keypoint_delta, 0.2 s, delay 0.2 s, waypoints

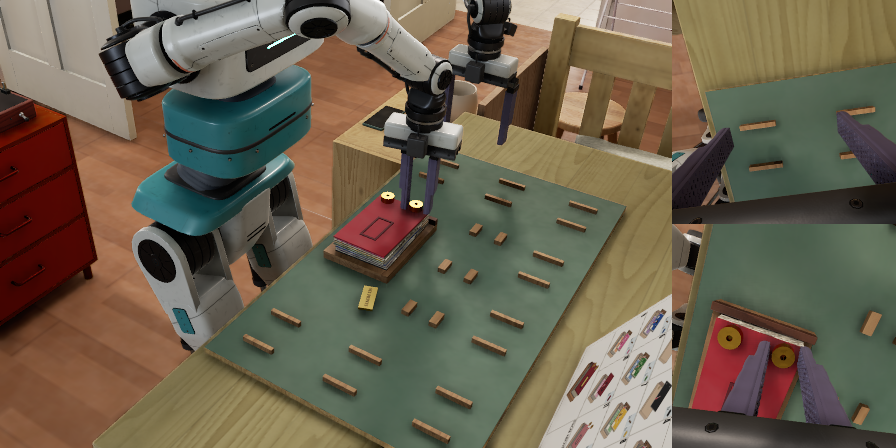R 160 769 1137, 0 100 0, 93 0 -37, 32. L 296 738 1369, 0 100 0, 84 0 -55, 117. Base. Camera 844, 1 58 81, 100 -1 0

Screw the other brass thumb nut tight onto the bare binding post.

R500498499501500457496500544 L500500500500501501499500499 B500500500
